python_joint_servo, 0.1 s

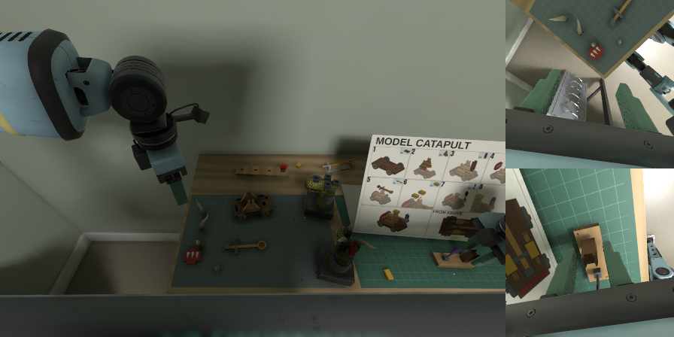R joints 53 83 -77 87 -93 59 98, 325 -587 52, 1 1 -100, -100 6 -1, 34. L joints 116 38 -107 115 101 -80 11, 382 156 282, 0 1 -100, -88 -47 0, 72. Torso joints 519. Base. Camera 89 -1 643, 68 0 -73, -1 -100 0
right.servo_j([0.930, 1.451, -1.338, 1.520, -1.632, 1.032, 1.702])
right.gripper.move(0.034)
left.servo_j([2.020, 0.671, -1.867, 2.012, 1.768, -1.394, 0.200])
left.gripper.move(0.072)
torso.move(0.519)
base.move(0.000, 0.000, 0.000)

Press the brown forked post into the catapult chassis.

right.servo_j([0.930, 1.451, -1.338, 1.523, -1.633, 1.032, 1.704])
